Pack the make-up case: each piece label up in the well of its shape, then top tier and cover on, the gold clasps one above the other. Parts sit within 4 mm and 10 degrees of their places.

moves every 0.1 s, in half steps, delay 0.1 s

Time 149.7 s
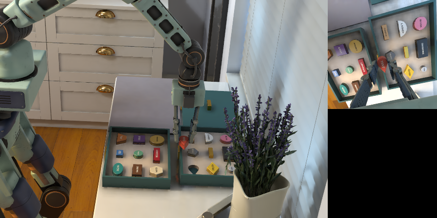C530 R533726600500600500600500502031e470595594

R534516420
R525528442498502500500
R513532468498502500500
R505526489
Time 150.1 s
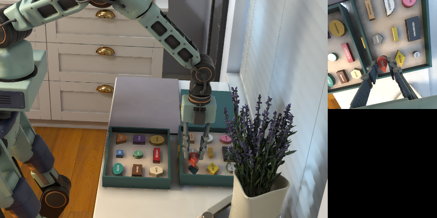C530 R540731584499600500600501501031e472603586

R500514498
hold
hold
hold
R500502500
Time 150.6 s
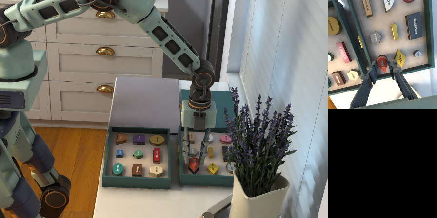C530 R540733584500600500600500501031e474606585

R500506500
R500508498502498500500
R502508498
R500508500
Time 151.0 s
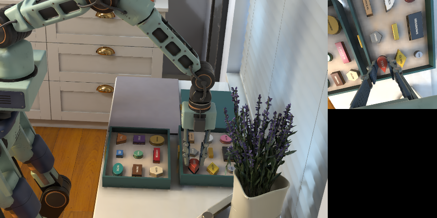C530 R540735583500600501600500502031e474607584

R500510502
R500510500
R500510500
R500508500
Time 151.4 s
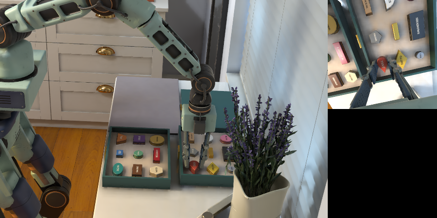C530 R540737583500600501600500502031e475608584

R500508500
R500506500
hold
R500502500
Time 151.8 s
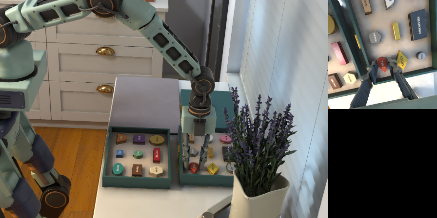C530 R540738583500600501600500502031e475609584

hold
hold
R500502500500500500510
R500502500500500500507
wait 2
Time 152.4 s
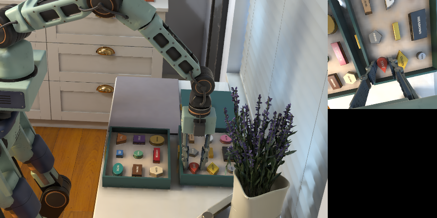C530 R540738583500600501600500502038e475609584

R500490500
R500474500
R505462507500500500494
R512464519
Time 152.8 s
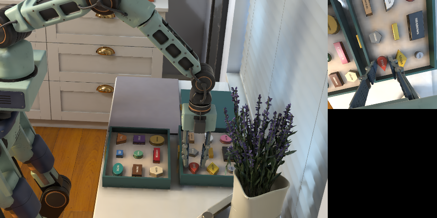C530 R540734584500600501600500502033e474606585

R528474539
R544484561500502500500
R550496569
R547502564
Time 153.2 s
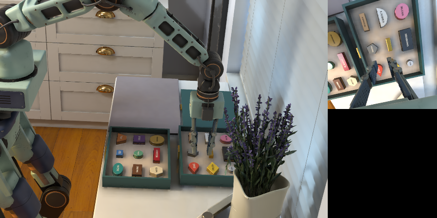C530 R549730595500600500600500501032e478608592

R536506551
R524508532
R513506515
hold
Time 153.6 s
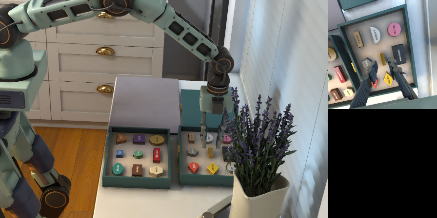C530 R554731603500600500600500501032e481613596

hold
hold
R500512498
R500524498
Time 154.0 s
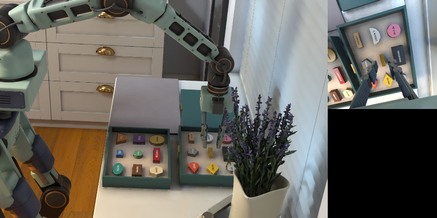C530 R555731603500600500600500501032e481613597

R500532498
R500530500
R500524500
hold
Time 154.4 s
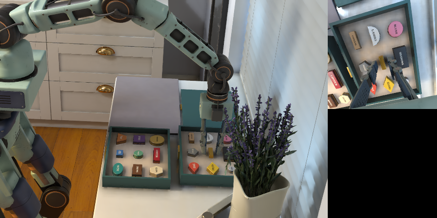C530 R555738603500600501600500501032e483618597

R500502500
R500500500500500500475
hold
hold
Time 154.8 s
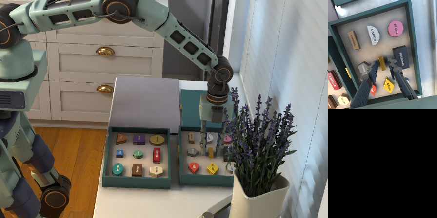C530 R555738603500600500600500501030e483618597

hold
hold
hold
R500498500
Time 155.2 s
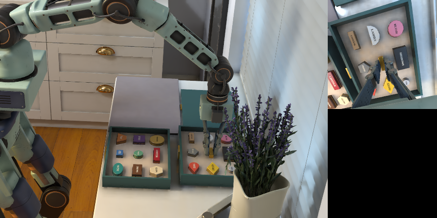C530 R555738603500600500600500501014e483618597

R500486500
R498468500
R492442500
R480428498
R456440496
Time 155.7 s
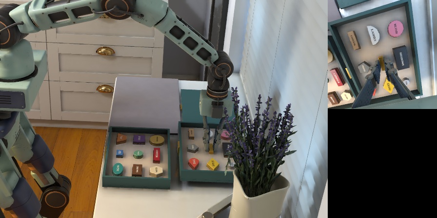C530 R553731603500600500600500501014e480610596

R432458493
R415478493
R412488493
R410496492
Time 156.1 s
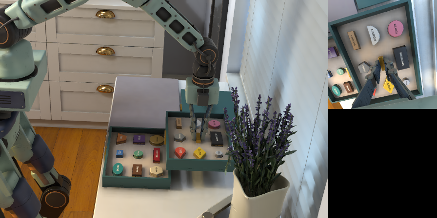C530 R538723601501600501600499501014e470595594

R410498490
R408498490
R408496492
R410496492
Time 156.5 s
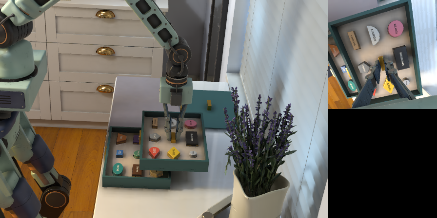C530 R518724600501600501600499501014e461585593

R414498491
R426502492
R440504495
R462508498
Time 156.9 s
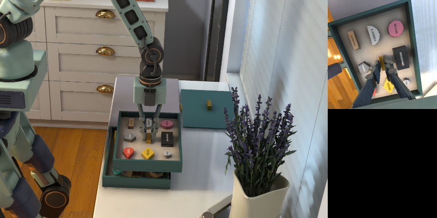C530 R501724598501600501600499501014e454579593

R478510497
R492506500
R498500500
hold
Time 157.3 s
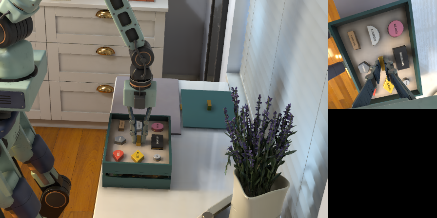C530 R497726598500600501600500501014e454579593

hold
R500498500
R500500500
R500502500
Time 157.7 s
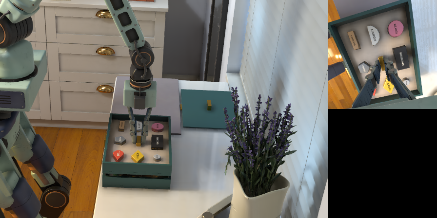C530 R497727598500600501600500501014e455580593

R500504500
R500504500
R500504500
R500506502
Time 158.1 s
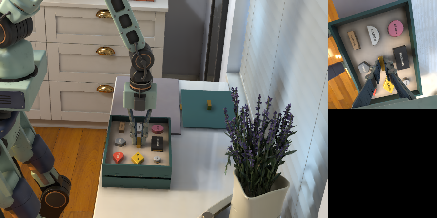C530 R497728598500600501600500500014e456581593

R500506502
R500504500
hold
hold
R500496500
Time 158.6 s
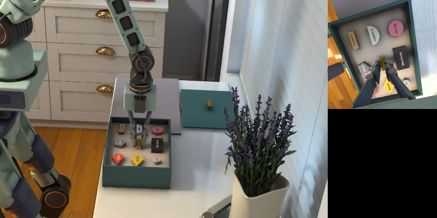C530 R497729598500600501600500500014e457581593

hold
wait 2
R500500500500500500516
hold
hold
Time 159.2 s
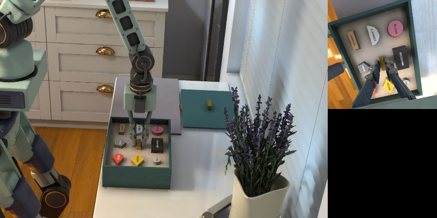C530 R497729598500600501600500500021e457581593

hold
R500494502
R503478505
R511466517
